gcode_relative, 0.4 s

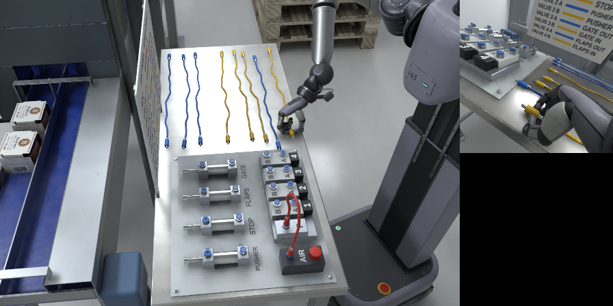R 337 -198 -2, 17 47 -87, 94 -33 1, 5, tips 15 25 90, 15 47 92, 5 36 62, -8 34 56. Base. Camera 884 559 893, -29 -62 -73, -91 42 -1

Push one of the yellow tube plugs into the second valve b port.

G91 G1 X0.0 Y0.0 Z0.0 A0.0 B0.0 C0.0 S0.0
M100 (thumb) 1.1 13.4 -7.1
M100 (index) 1.4 -11.8 -7.5
M100 (middle) 0.1 0.1 -5.3
M100 (ring) 0.7 0.0 -2.5
